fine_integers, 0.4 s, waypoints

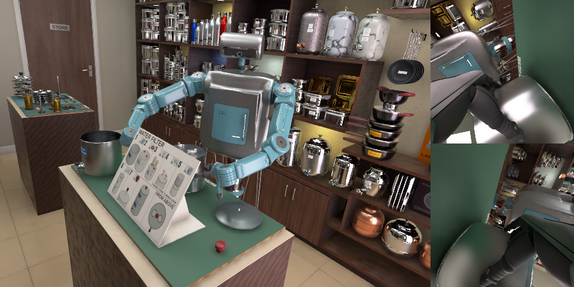R 422 -138 107, 5 88 -46, -100 5 0, 74, tips 16 -14 122, 16 107 123, 6 44 74. L 431 19 106, -4 -95 -32, 100 -4 0, 72, tips 16 13 123, 16 -106 124, 6 -44 74. Base. Camera 1392 563 632, -84 -42 -34, -47 88 7
42168,-13808,10669,-15070,15888,9105,7429,1594,-1404,12212,1551,10694,12324,603,4356,7430,43073,1931,10617,14810,14230,-10617,7241,1592,1254,12257,1578,-10617,12357,564,-4357,7421,0,0,0

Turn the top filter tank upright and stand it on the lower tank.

42248,-12285,10742,-15072,15856,9123,6204,1485,-1206,12267,1473,10541,12317,604,4360,7450,43056,595,10700,14784,14224,-10607,6344,1480,1140,12298,1543,-10530,12426,561,-4363,7424,-11,4,2
